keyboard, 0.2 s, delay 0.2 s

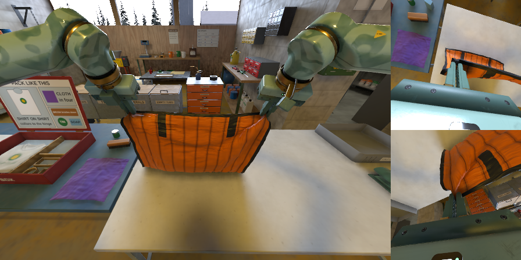R 228 195 380, 1 89 46, -97 -10 22, 4. L -211 190 385, 0 89 45, 100 0 0, 4. Base. Head 0 35. Camera 581, 0 57 82, 100 0 0

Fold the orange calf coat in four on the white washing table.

R> f15 s16 k3 x4 L> f15 s17 k3 x4
